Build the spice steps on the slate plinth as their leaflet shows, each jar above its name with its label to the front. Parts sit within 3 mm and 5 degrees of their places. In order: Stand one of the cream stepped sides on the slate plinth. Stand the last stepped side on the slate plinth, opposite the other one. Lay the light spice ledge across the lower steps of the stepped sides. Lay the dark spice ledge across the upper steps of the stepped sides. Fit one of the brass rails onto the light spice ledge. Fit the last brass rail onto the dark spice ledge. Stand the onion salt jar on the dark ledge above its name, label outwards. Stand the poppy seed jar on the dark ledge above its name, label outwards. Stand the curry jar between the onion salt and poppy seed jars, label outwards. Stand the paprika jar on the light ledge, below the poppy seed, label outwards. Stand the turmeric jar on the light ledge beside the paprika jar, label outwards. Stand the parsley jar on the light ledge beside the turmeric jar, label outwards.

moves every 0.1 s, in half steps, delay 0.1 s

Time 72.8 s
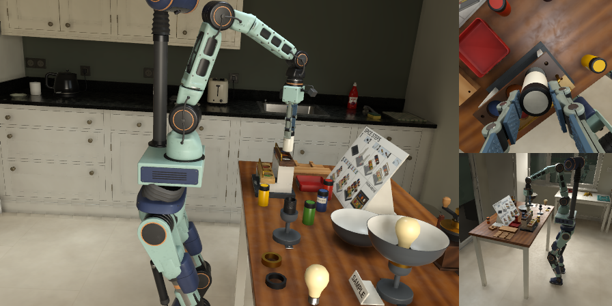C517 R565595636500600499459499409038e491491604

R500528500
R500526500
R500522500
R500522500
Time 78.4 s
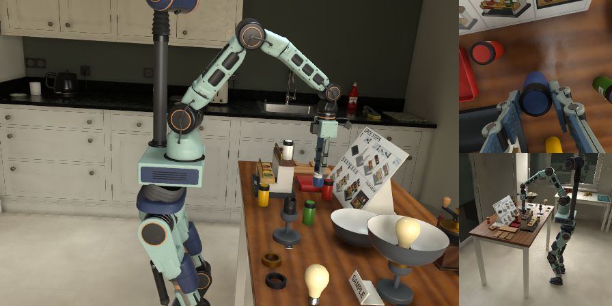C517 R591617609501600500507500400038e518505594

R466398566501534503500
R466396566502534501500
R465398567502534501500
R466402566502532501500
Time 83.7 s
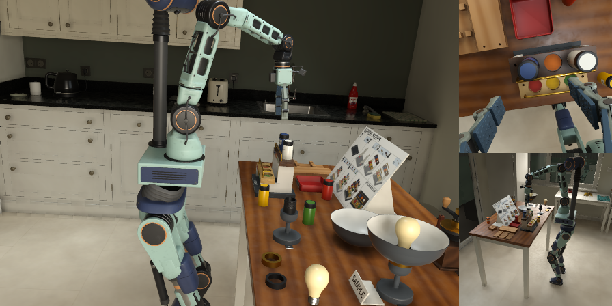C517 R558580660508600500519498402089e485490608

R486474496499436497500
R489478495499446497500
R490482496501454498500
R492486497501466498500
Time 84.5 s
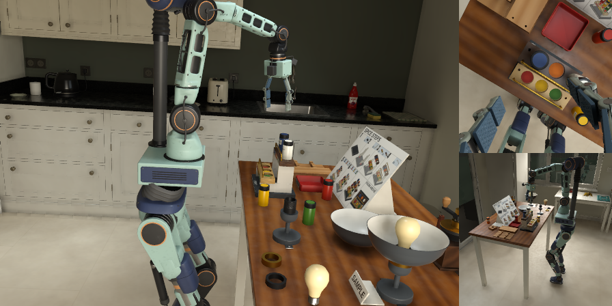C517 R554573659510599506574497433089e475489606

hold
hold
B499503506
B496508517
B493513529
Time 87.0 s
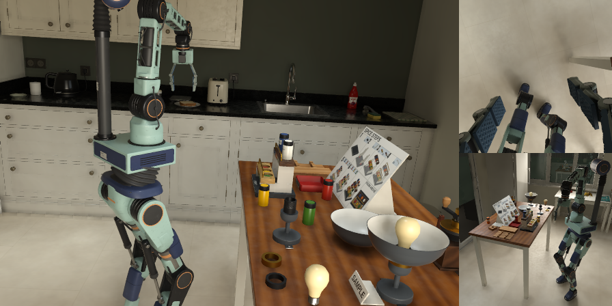C517 R448573745503599511600497503089e427489653

B536518541
B544523550
B550526557
B555529562
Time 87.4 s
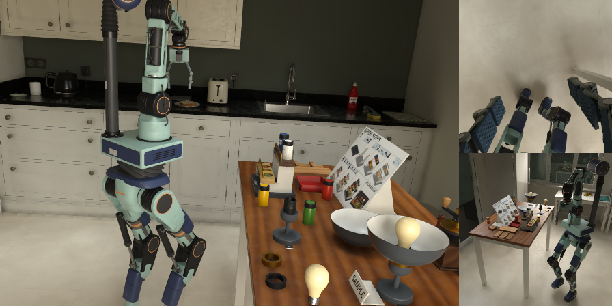C517 R439573766501599512599497516089e430489669

B557530566
B558531567
B558531567
B555529564
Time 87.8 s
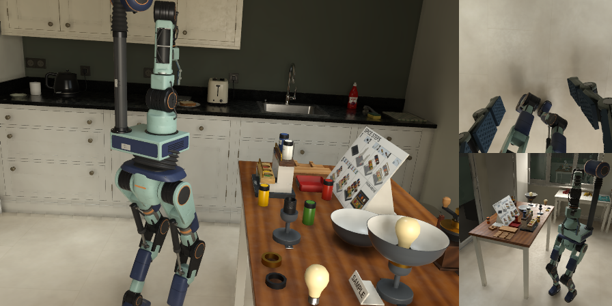C517 R421573795499599511594497535089e431489698

B551526559
B545523552
B538519543
B530515534
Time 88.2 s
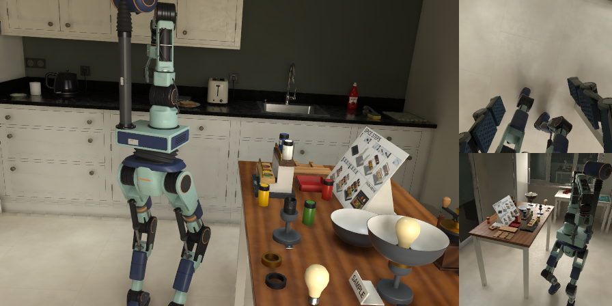C517 R401573817497599511586497550089e428489723

B520510522
B509504510
B503501500
B505501492
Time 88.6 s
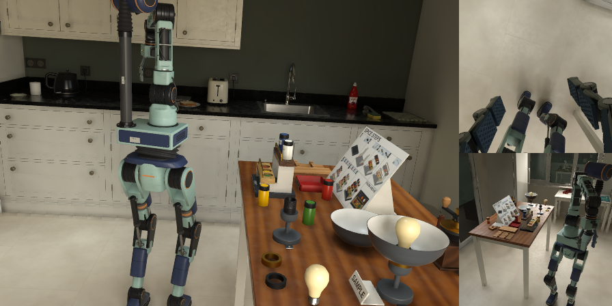C517 R393573823497599511583497555089e424489734

B511503485
B518505478
B524507470
B529508464
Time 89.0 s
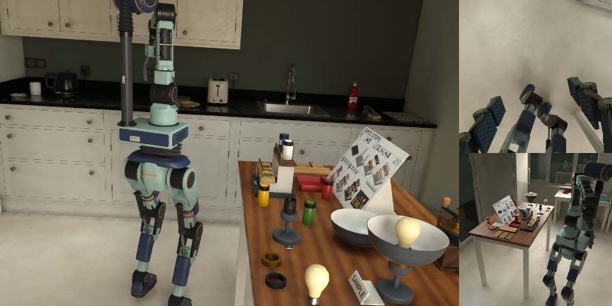C517 R399573830497599511586497551089e425489738

B533509458
B538510452
B543511446
B547512441
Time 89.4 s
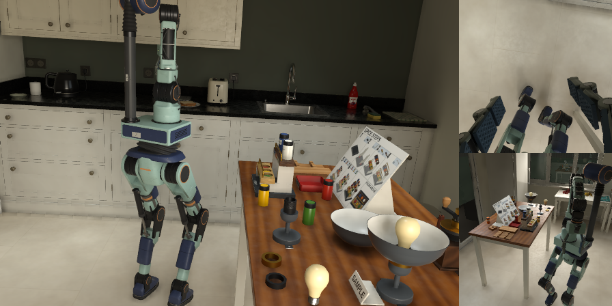C517 R414573848498599511592497539089e428489753

B551513435
B554513431
B557514427
B560514424
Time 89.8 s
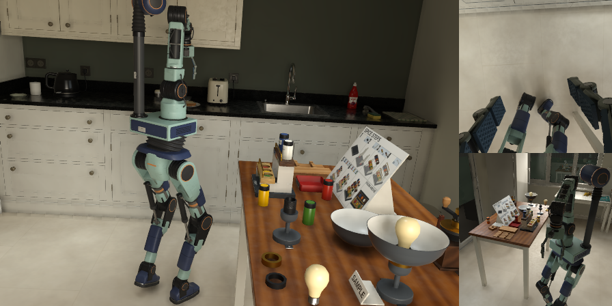C517 R441573871501599511598497520089e435489774

B563514420
B564514418
B566515416
B566515417
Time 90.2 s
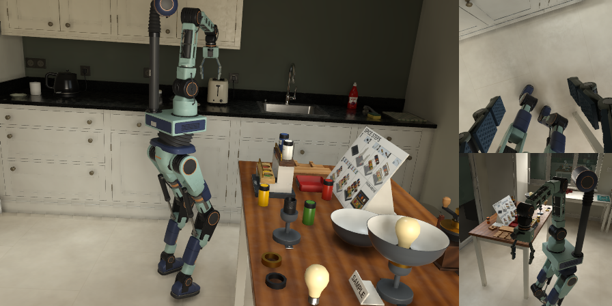C517 R480573891503599511600497495089e450489798

B566515416
B565515417
B565515418
B564515419
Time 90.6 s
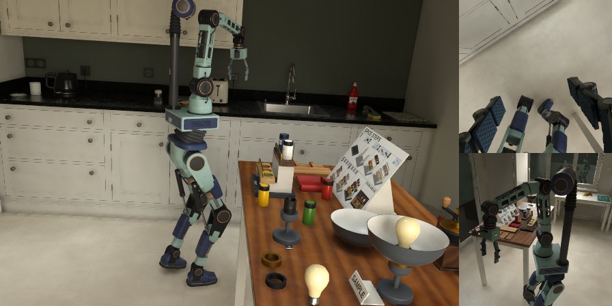C517 R523573901506599510595497470089e471489818

B562514421
B561514423
B557513427
B554513431
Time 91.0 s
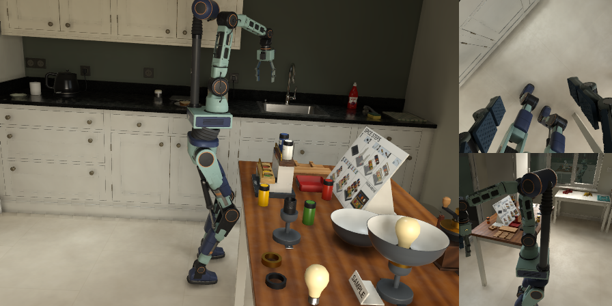C517 R566573901508599508586497449089e496489832

B551513435
B547512440
B543511444
B538510450
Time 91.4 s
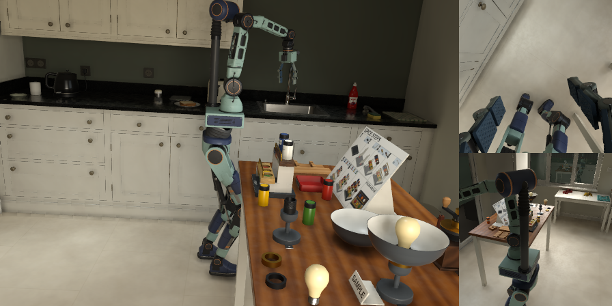C517 R599573893509599506574497433089e518489839

B534509457
B529508464
B523506470
B517505477
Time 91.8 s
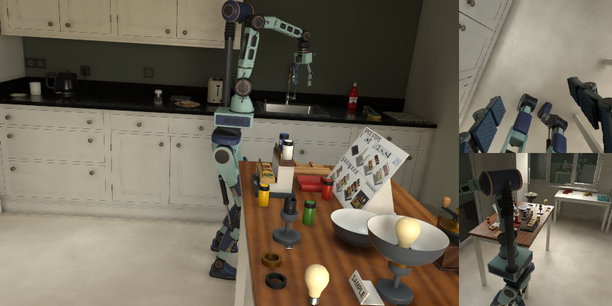C517 R620573884510599505565497424089e533489841

B512504484
B507502492
B503501496
B502501494
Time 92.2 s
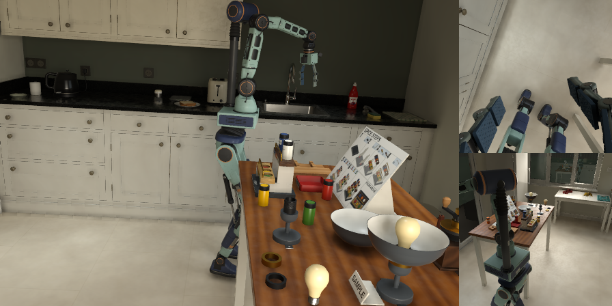C517 R626573880510599505562497422089e539489841

B504503487
B507504479
B510506472
B513507464
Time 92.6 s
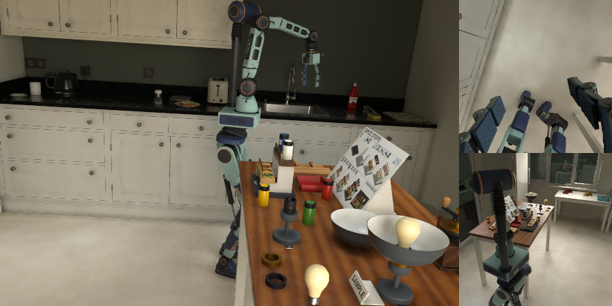C517 R630573877511599504558497419089e541489842

B516508458
B518509452
B520510446
B522512439
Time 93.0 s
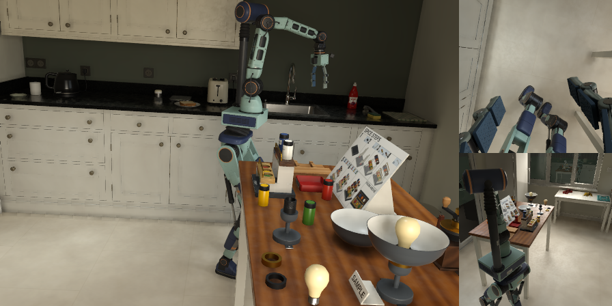C517 R641573864511599503547497412089e548489841

B523512435
B525513430
B527513426
B529514422
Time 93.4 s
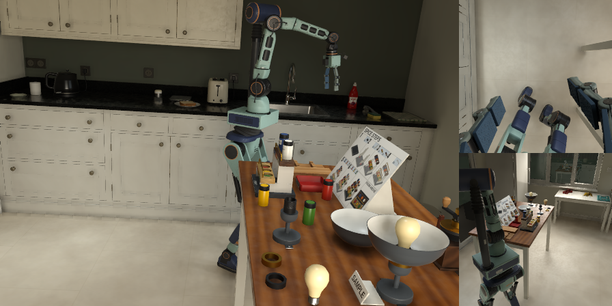C517 R655573843512599501528497404089e559489840

B529514420
B530515419
B530515417
B530515417
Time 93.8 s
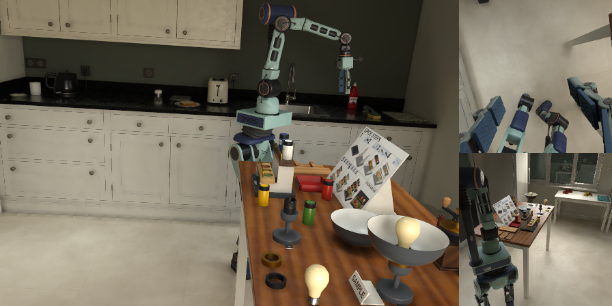C517 R666573815511599498504497400089e572489835

B531515416
B531515416
B530514419
B529514420
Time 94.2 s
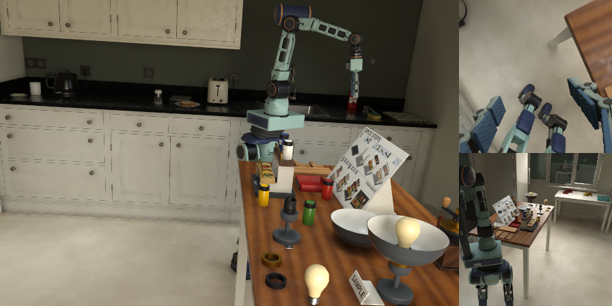C517 R670573783510599495479497402089e584489826

B529514421
B527514425
B525513430
B524512434
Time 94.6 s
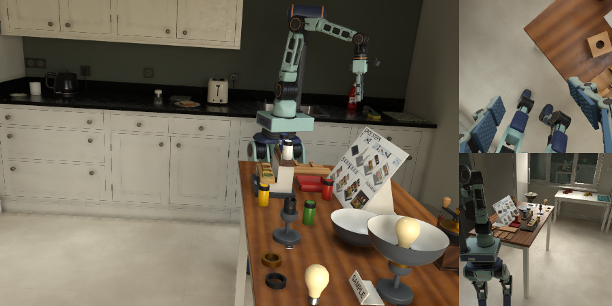C517 R666573754509599493457497410089e592489816

B522511439
B520511444
B518510450
B516508456
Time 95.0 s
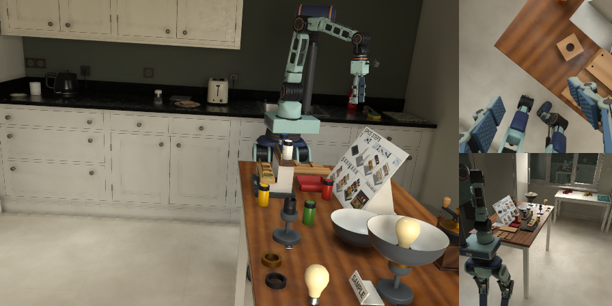C517 R658573733507599491442497419089e597489806

B513507463
B511506470
B508504478
B505503485
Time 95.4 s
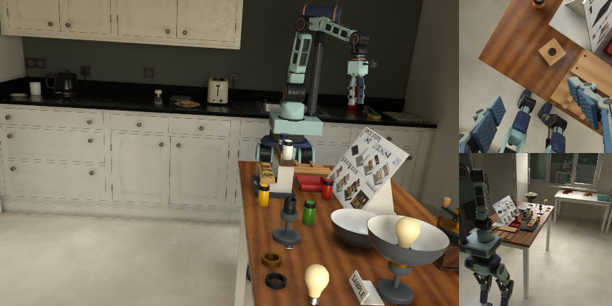C517 R652573721507599491433497425089e599489800

B503502493
hold
hold
hold
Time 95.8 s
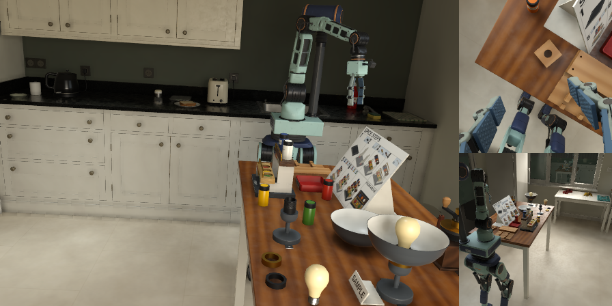C517 R651573719506599490432497427089e600489798

R506508494500506500474
R513518487500516500500
R523532474501528498500
R531544465501538498500
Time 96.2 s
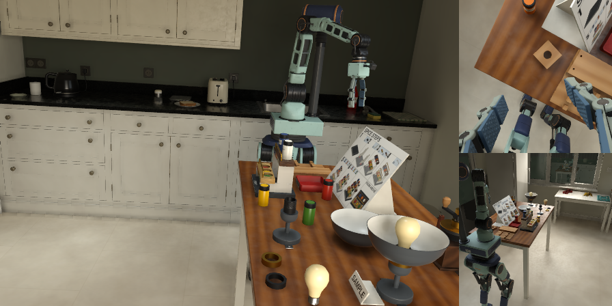C517 R653575717505599490426497433076e600489796

R542558456501550498500
R550568447501560498500
R555574443501564498500
R555576440501566498500
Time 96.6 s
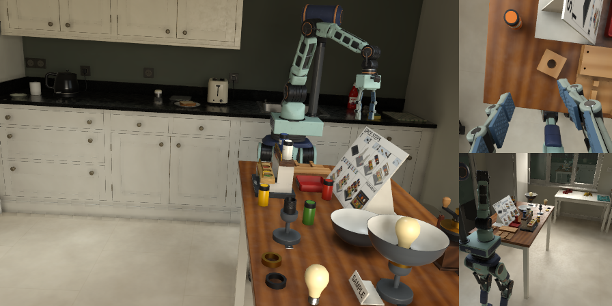C517 R662589707502600490406498466063e604493779

R555576443499566497500
R555576443499566497500
R553576442499566497500
R552578440499566497500
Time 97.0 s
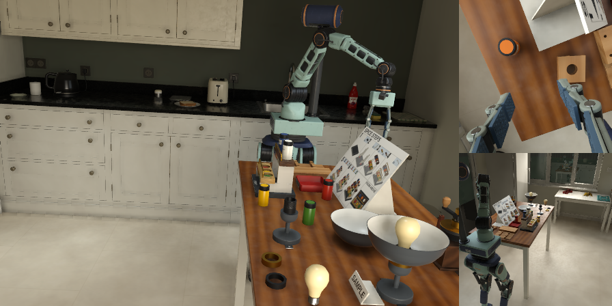C517 R674605694497600491401499515063e616504761

R548580447498560496500
R542580456498550496500
R531574465499540497500
R524564473499530497500
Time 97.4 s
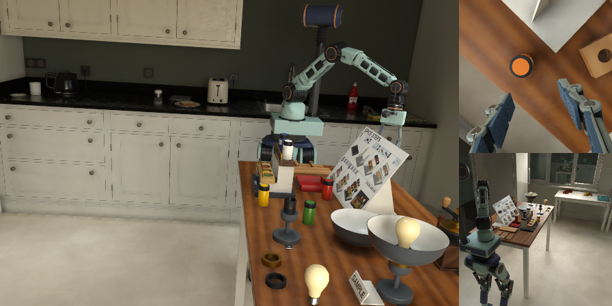C517 R684623683495600493416499554063e630519749

R516546482498520499500
R510528488498512499500
R504514493498506499500
hold
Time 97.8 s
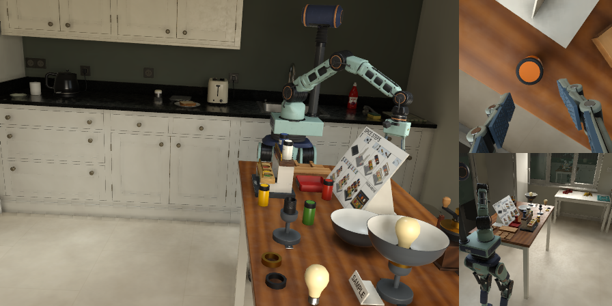C517 R687632680494600494424500565063e636529744

hold
hold
R490504486500502500500
R479510473500504500500
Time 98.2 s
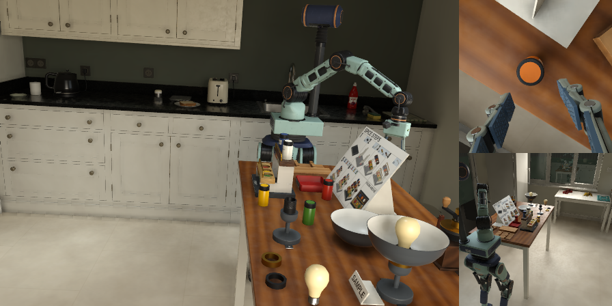C517 R687632679494600493424500565063e636529744

R476524471500504500500
R482536477500504500500
R491538487
R496530495500500500466
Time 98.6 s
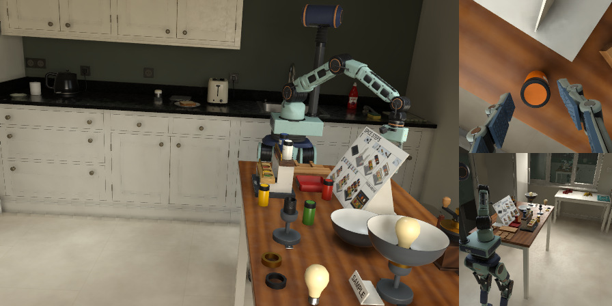C517 R682638674494600494426500568063e635532741

R498514499
R500504500
hold
hold
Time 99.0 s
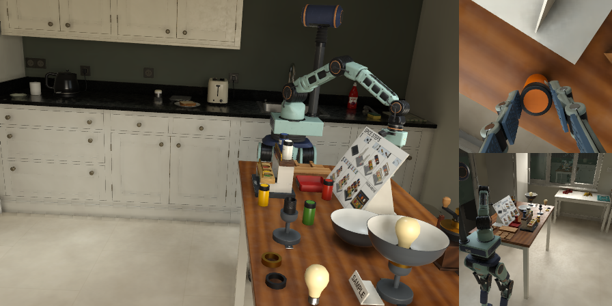C517 R682641674494600494426500567039e636534740

hold
R500498500
R500484500
R500464500
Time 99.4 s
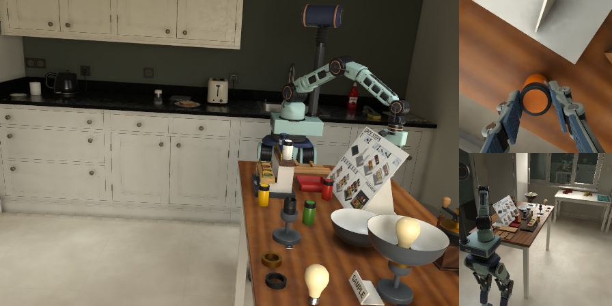C517 R682640674494600494426500567038e636534740

R497440501
R493424500
R489404498500498500500
R487390499500496500500
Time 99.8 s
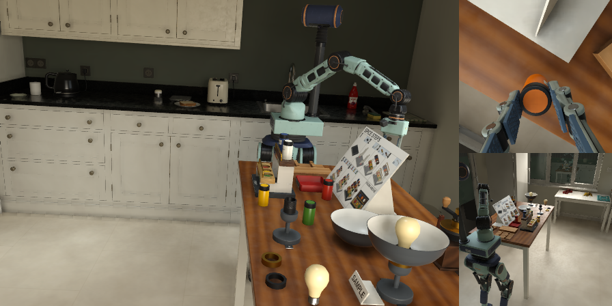C517 R681627674494600493426500567038e634529743

R485378498500496500500e474464515
R482372498502496501500
R479368496502496501500
R479370496502496501500
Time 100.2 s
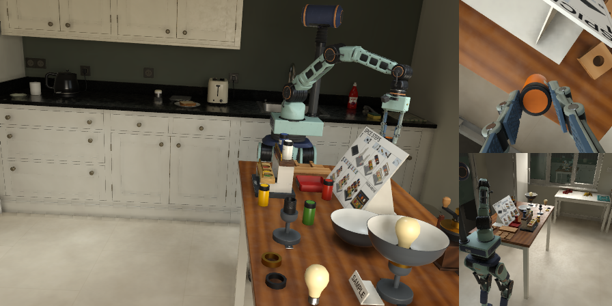C517 R678600673495600493424500565038e629521746

R479374496500496500500
R479382496500494500500
R479402496
R475428494501494503500
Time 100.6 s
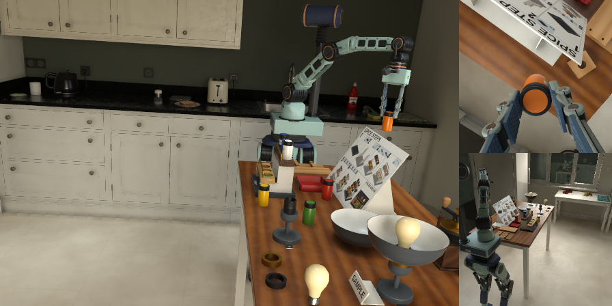C517 R673573672496600493421501562038e627518748

R457460489501488503500
R433488486500484500500
R404498480500478500500
R385500477500472500500
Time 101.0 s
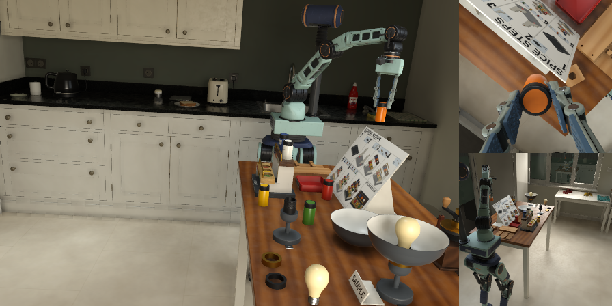C517 R662566670495600493416500554038e623516748

R375506473500468500500
R372510474499468502500
R372514474499468502500
R372518474499468502500
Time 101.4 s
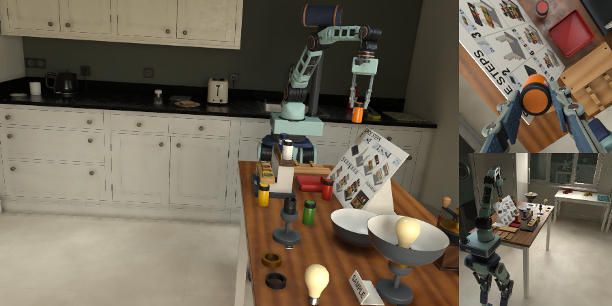C517 R635567665497600492406500533038e608508752

R372520474499468502500
R372520474499468502500
R374522475500468500500e438508489
R374522475500468500500
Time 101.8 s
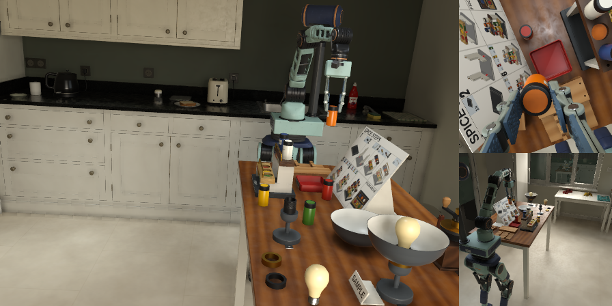C517 R607572660499600491400500510038e595506753

R372522474499470502500
R375522473499470502500
R383528476499470502500
R393538478499474502500
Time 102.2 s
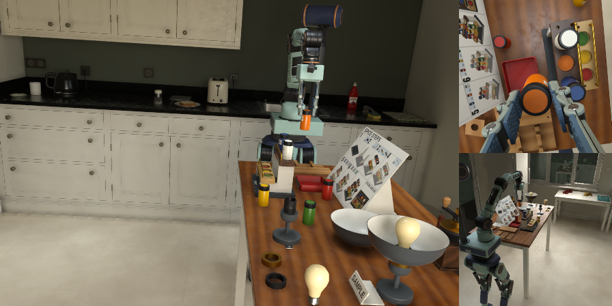C517 R580577655502600491401500486038e582511749

R422556484499480502500
R454568490499488502500
R479560496
R492540497499498502500
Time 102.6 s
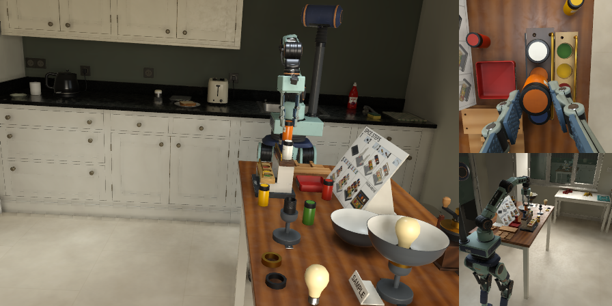C517 R565590652503600491404500473038e573516745

R497518501
R500506500
hold
hold
R501504498
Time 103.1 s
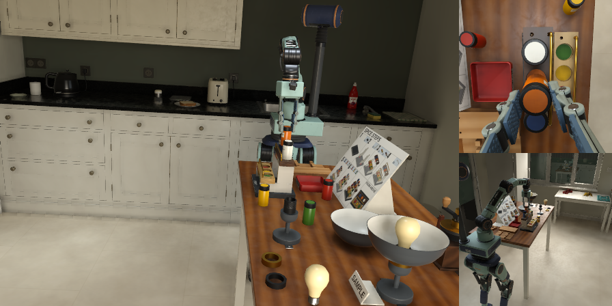C517 R564593652502600491404500473038e573517745

R502506497501498498500
R500508496
R499508497
R500516500
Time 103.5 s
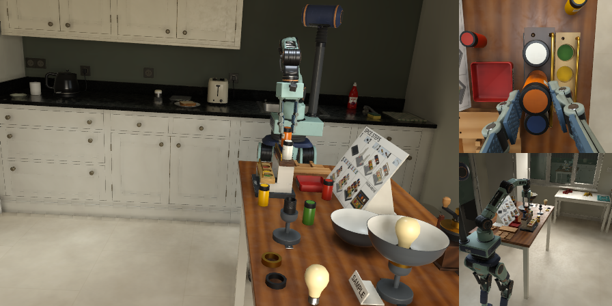C517 R564595651503600491404500472038e572518744

R500524500
R500526500
R500526500
R500522500
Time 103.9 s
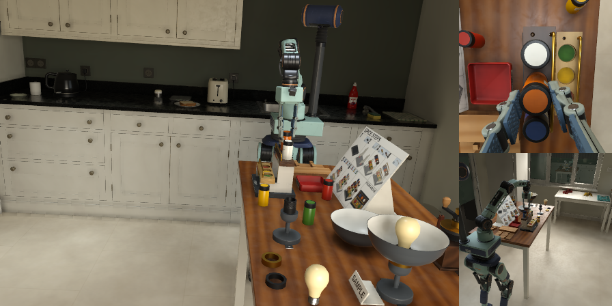C517 R565599651503600491404500472038e572519744

R500520500
R500518500
R500514500
hold
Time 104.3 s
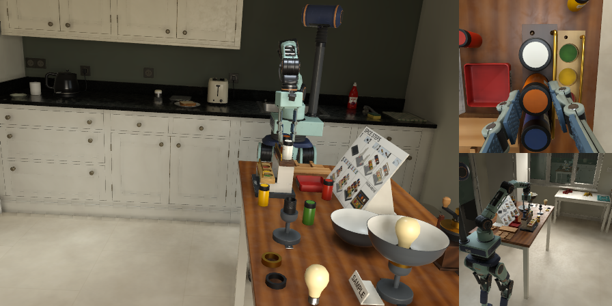C517 R565604651503600491404500472038e572519743

R500502500
hold
hold
R500502500500500500511
hold
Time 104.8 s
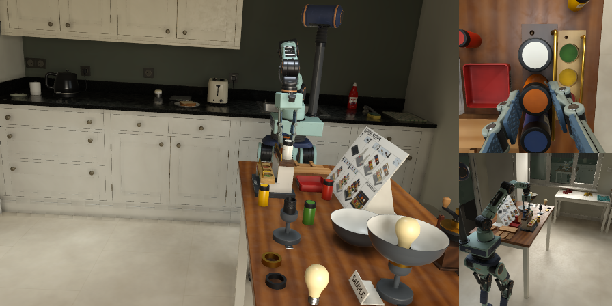C517 R565604651503600491404500472038e572520743

hold
hold
R500490500
R500474500
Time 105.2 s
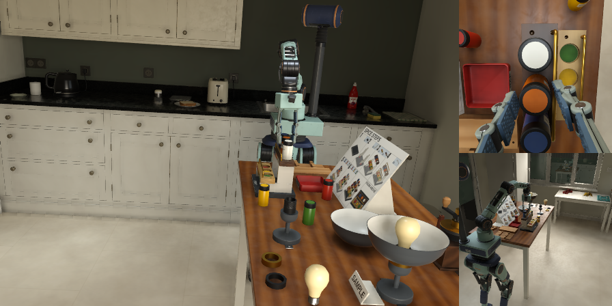C517 R565605651503600491404500472049e572520743

R500458504500500500540
R495446511500502500500
R486442536500508500500
R474448571500518500500
